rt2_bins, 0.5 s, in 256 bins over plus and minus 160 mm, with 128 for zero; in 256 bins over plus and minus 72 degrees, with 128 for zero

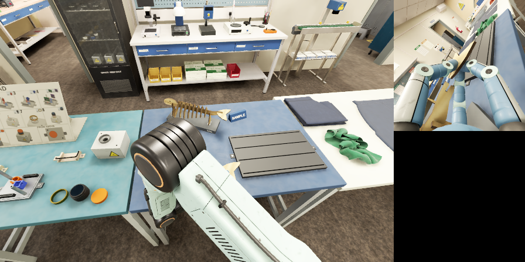R 336 50 104, 35 -93 10, -9 -14 -99, 0, tips 0 -10 146, 5 4 145, -5 4 145. Base. Camera 52 199 662, 68 -10 -73, -14 -99 0

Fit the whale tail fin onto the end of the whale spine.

0 131 134 126 130 130 128 207 128 128 128 128 128 128 128 128 128 128 128 128
